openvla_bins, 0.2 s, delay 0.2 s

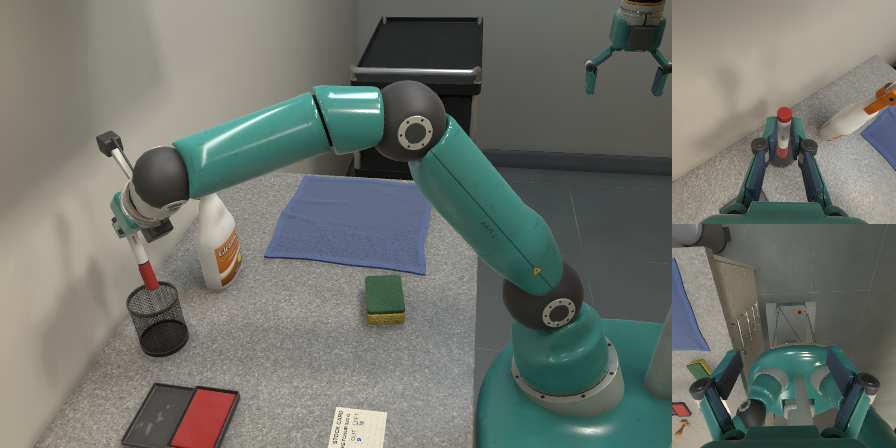R 497 -227 1023, 5 82 57, 98 8 -20, 96. L -307 0 879, -47 23 85, 74 -42 52, 15. Camera 728, -5 -82 -57

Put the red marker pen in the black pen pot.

128 128 128 128 128 128 255 130 149 143 128 128 128 1
